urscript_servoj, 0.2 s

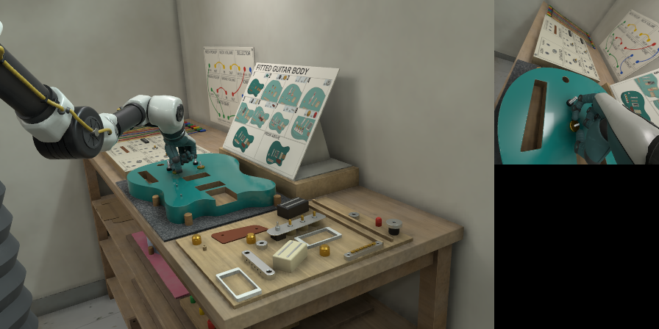R joints 39 1 54 8 -57 -13, 648 -222 893, 0 0 -100, 98 17 0, 2, tips 7 35 106, 27 59 108, 7 45 75, -10 41 67, -21 40 60. Torso joints 457. Base. Camera -462 -683 1272, 93 22 -30, 21 -98 -7
servoj([0.6789, 0.0196, 0.9480, 0.1465, -0.9872, -0.2228])
rq_move(249)
set_thumb([0.007, 0.035, 0.106])
set_index([0.027, 0.059, 0.108])
set_middle([0.007, 0.045, 0.075])
set_ring([-0.010, 0.041, 0.067])
set_little([-0.021, 0.040, 0.060])
set_torso([0.457])
set_base([0.000, 0.000, 0.0000])

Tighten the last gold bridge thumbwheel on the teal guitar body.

servoj([0.6788, 0.0185, 0.9427, 0.1467, -0.9842, -0.2240])
rq_move(255)
set_thumb([0.015, 0.037, 0.105])
set_index([0.022, 0.056, 0.106])
set_base([0.000, 0.000, -0.0001])
